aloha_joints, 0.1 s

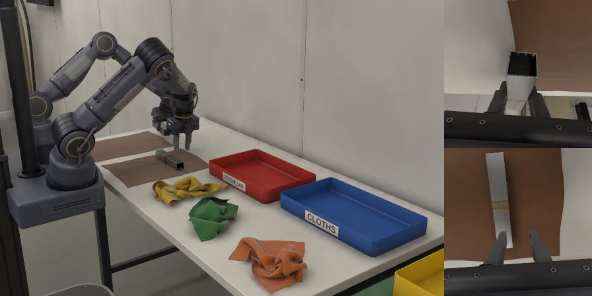R joints 4 44 25 94 -35 54 -52, 492 -87 872, -1 15 -99, 100 0 -1, 35. L joints -12 57 0 79 -65 72 -51, 576 234 860, 11 63 -77, -99 17 0, 30. Torso joints 481. Base. Camera -380 -1702 1504, 51 79 -33, 84 -55 -2
[-0.205, 0.988, 0.001, 1.382, -1.140, 1.254, -0.886, 0.28, 0.077, 0.767, 0.432, 1.646, -0.617, 0.934, -0.909, 0.32, 0.481, 0.000, 0.000, 0.000]

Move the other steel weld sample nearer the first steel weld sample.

[-0.202, 0.923, 0.015, 1.521, -1.139, 1.262, -0.772, 0.00, 0.056, 0.796, 0.406, 1.584, -0.641, 0.979, -0.915, 0.32, 0.482, 0.000, 0.000, 0.000]
